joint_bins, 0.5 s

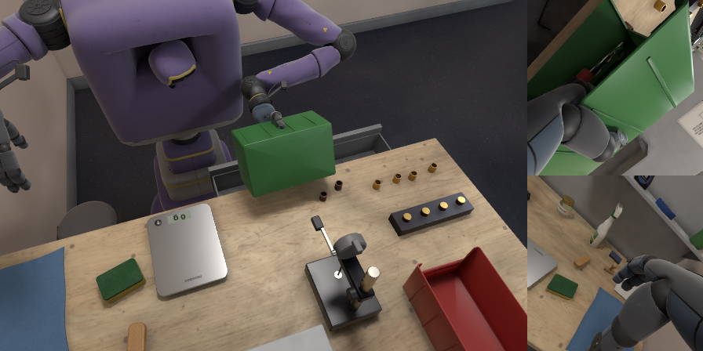R joints 83 57 -45 115 69 -102 45, 481 -305 323, 0 -1 -100, 100 0 0, 83, tips 17 -11 104, 26 92 107, 7 92 107. L joints 50 57 -95 139 -46 -87 -83, 425 236 179, 81 0 58, -58 -1 81, 0, tips 17 -32 104, 26 -45 105, 7 -45 105. Torso joints 398. Camera 1024 0 848, -57 18 -80, 31 95 -1

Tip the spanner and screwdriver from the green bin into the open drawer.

128 128 128 128 128 128 128 255 128 128 128 128 128 128 128 128 128 116 125 120 121 90 122 136 0 128 128 128 128 128 128 128 128 128 128
